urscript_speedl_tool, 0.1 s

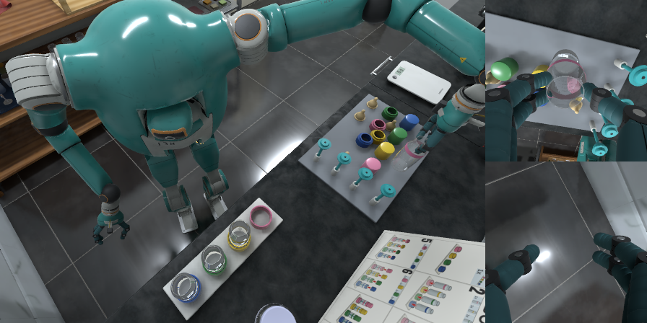R -505 1070 264, -20 86 -47, -91 -34 -25, 61, tips 0 -39 145, 12 39 146, -12 39 146. L 507 552 397, 0 100 -1, -58 -1 -81, 32, tips 0 26 145, 12 -24 147, -12 -24 147. Base. Camera 1536, 3 86 51, 100 -3 0

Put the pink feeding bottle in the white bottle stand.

speedl(in_tool([0.000, 0.000, 0.000, 0.00, 0.00, 0.00]), a=5) # right
rq_move(132) # right
set_thumb([0.000, 0.000, 0.000]) # right
set_index([0.000, 0.000, 0.000]) # right
set_middle([0.000, 0.000, 0.000]) # right
speedl(in_tool([-0.129, 0.201, -0.171, 0.00, 0.02, 0.12]), a=5) # left
rq_move(219) # left
set_thumb([0.000, 0.000, 0.000]) # left
set_index([0.000, 0.000, 0.000]) # left
set_middle([0.000, 0.000, 0.000]) # left
set_base([0.000, 0.000, 0.00])
